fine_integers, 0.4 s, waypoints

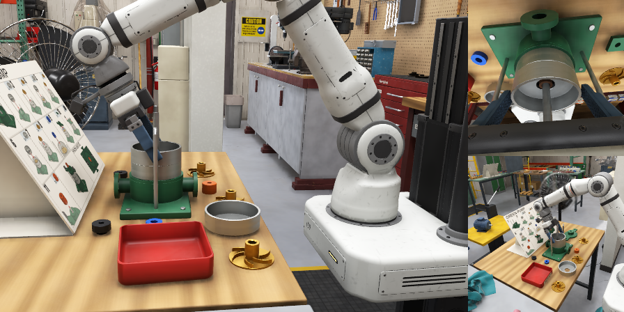R 535 7 112, -50 0 -87, 0 -100 0, 108. Camera 516 869 319, -16 -96 -25, -99 15 3
53478,658,11222,30298,5,-8137,10778

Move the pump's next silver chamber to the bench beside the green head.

53475,654,11243,30300,6,-8131,6347
